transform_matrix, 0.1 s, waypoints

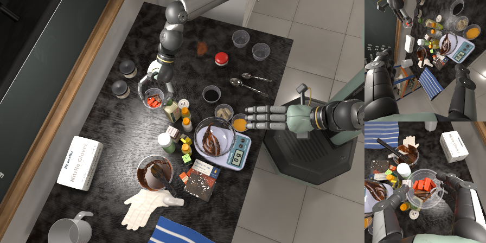R 777 -303 267, 58 39 -72, 63 -77 9, 67, tips 0 -45 145, 23 31 146, 0 40 147, -23 35 146. L 504 -13 407, 61 -44 -66, -63 24 -74, 126, tips 0 76 145, 23 -74 147, 0 -74 147, -23 -74 147. Camera 765 155 1238, -4 -32 -95, -91 41 -9
right matrix: 0.516 0.629 0.582 0.777 0.504 -0.772 0.387 -0.303 0.693 0.094 -0.715 0.267; gripper: 0.067; thumb: 0.000 -0.045 0.145; index: 0.023 0.031 0.146; middle: 0.000 0.040 0.147; ring: -0.023 0.035 0.146
left matrix: -0.485 -0.628 0.608 0.504 -0.864 0.240 -0.442 -0.013 0.131 -0.740 -0.660 0.407; gripper: 0.126; thumb: 0.000 0.076 0.145; index: 0.023 -0.074 0.147; middle: 0.000 -0.074 0.147; ring: -0.023 -0.074 0.147

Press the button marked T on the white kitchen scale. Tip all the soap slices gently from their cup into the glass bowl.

right matrix: 0.413 0.674 0.613 0.690 0.576 -0.714 0.397 -0.278 0.705 0.189 -0.683 0.257; gripper: 0.053; thumb: 0.000 -0.036 0.144; index: 0.023 0.031 0.145; middle: 0.000 0.030 0.146; ring: -0.023 0.031 0.146
left matrix: -0.524 -0.592 0.612 0.488 -0.849 0.302 -0.434 0.008 0.072 -0.747 -0.661 0.422
